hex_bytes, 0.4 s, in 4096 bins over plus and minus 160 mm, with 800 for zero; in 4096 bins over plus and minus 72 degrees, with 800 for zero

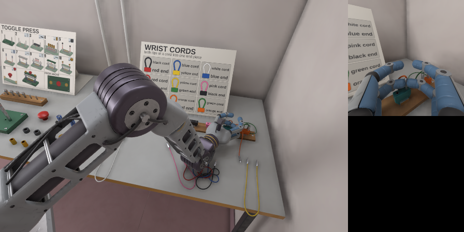R 261 550 588, 68 0 74, 74 0 -68, 17, tips 18 -11 141, 18 21 145, -18 9 131, -18 -9 131. Camera 622, 2 67 74, 100 -3 0

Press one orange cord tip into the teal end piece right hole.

78E803800800800800DED800800800800800800800800800800800800
